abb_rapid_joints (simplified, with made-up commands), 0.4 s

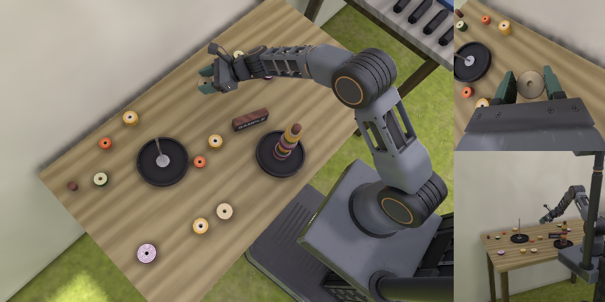R joints 11 49 88 89 39 57, 686 0 115, 63 52 -58, 63 -78 -1, 49. Torso joints 504. Base. Camera 332 453 1000, 17 -33 -93, -78 -62 8
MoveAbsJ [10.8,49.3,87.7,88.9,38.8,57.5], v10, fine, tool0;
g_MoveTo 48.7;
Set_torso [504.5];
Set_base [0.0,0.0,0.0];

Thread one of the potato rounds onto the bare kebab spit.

MoveAbsJ [2.7,39.3,95.4,86.6,37.9,61.7], v300, fine, tool0;
g_MoveTo 34.0;
